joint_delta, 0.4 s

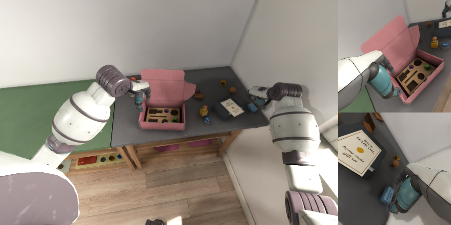R joints 36 23 -10 84 29 -66 -34, 800 -338 54, 19 -28 -94, 83 57 0, 47, tips 22 12 153, 22 104 154, 8 55 93. L joints 18 38 -11 130 31 -89 28, 543 255 168, -2 -3 -100, -100 8 2, 33, tips 21 -21 153, 22 -95 155, 9 -54 93. Torso joints 558. Base. Camera 115 18 710, 59 15 -79, 25 -97 0

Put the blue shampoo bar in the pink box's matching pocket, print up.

R500500500500499500500501t500500500i500500500m500500501 L445545603511500514527501t500500500i500500500m500500500 B500500500
